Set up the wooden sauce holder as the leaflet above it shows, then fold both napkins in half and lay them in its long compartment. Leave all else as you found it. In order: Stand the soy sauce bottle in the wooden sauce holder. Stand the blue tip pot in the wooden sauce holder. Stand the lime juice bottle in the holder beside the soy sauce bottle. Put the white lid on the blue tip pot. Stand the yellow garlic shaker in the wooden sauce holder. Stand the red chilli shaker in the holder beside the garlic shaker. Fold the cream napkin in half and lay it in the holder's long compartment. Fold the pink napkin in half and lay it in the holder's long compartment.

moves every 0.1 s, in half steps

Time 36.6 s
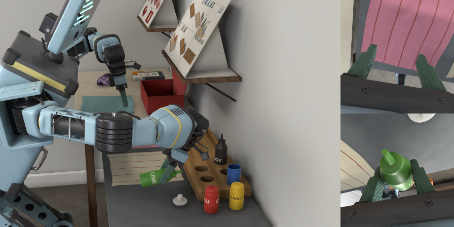C521 R497677583456590497507500400043e466617533 L455661712518598503517500401066e410608779

R555462524502492466500
R558468527504492465500
R559474528504492465500
R558476527504494465500
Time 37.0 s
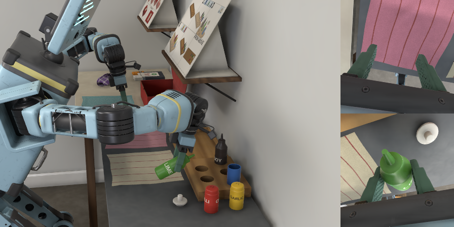C521 R509670588480598497513500401043e466613535 L455661712518598503517500401066e410608779

R555478526507494466500
R553478525507492466500e499486503
R548480524506492464500e497488499
R546482523507494466500e497490497
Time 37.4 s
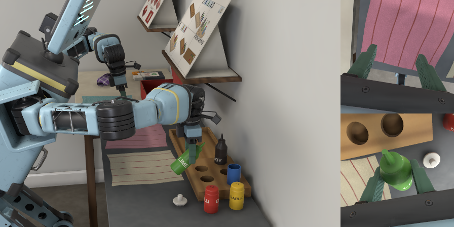C521 R521666594506600501519500402043e466610536 L455661712518598503517500401066e410607779

R545488522507494466500
R544490520509494465500
R541492519509494465500
R539492520509494465500
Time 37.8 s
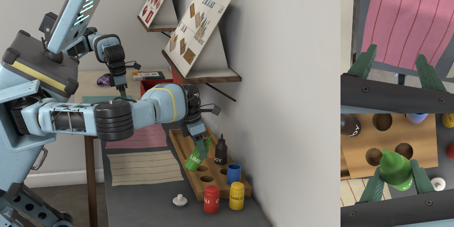C521 R530663598531595507523500403043e465610534 L455661712518598503517500401066e410607779

R537496519509494467500
R537500519509494467500
R537502519510492465500
R535504519511492466500e496516491
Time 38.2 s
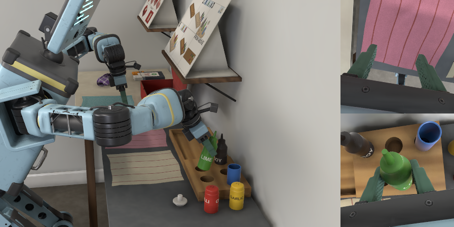C521 R539663602553583515528500404043e464614532 L455661712518598503517500401066e410607779

R533508516510494469500e499514492
R531510515509496472500
R528512514507496477500
R522514510506496484500
